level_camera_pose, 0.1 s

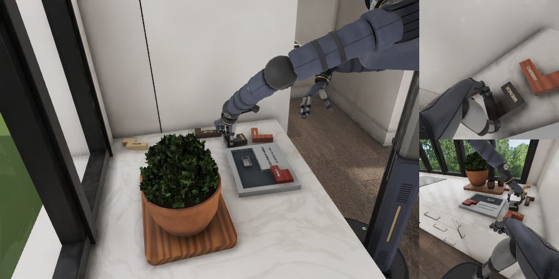R 422 646 1195, 17 81 -57, -96 1 -27, 96, tips 15 -12 123, 21 106 124, 4 106 125, -13 107 122, -28 104 102. L 38 730 1161, 0 100 0, 26 0 -97, 55, tips 15 -10 124, 23 -80 125, 6 -80 125, -10 -41 57, -21 -41 52. Base. Camera 1649, -3 53 85, 100 6 0
R606662549517581443404501473096t500500500i500500500m500500500r500500500l500500500 L510683540500600500526500403055t500500500i500500500m500500500r500500500l500500500 B500500500

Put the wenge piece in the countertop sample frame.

R606661549 L510675539500600500526500403040t501482498i500508499m500508498r499499499l500499499
